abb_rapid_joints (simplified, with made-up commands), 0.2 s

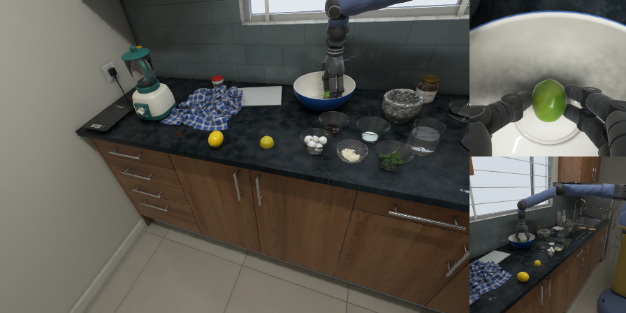R joints 102 72 -126 59 -70 16 -39, 651 -942 42, 0 1 -100, -47 88 1, 41, tips 0 -31 177, 15 32 178, -15 32 178. Torso joints 818. Camera 570 125 641, 37 -65 -66, -91 -38 -14
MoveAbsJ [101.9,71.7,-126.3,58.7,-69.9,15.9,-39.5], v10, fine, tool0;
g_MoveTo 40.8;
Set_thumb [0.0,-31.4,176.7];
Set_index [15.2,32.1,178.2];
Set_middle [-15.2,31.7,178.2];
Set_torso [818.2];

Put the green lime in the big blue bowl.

MoveAbsJ [102.0,71.8,-126.3,58.9,-70.0,15.8,-39.4], v10, fine, tool0;
g_MoveTo 47.3;
Set_thumb [0.0,-36.5,176.8];
Set_index [15.2,35.7,178.2];
Set_middle [-15.2,35.7,178.3];
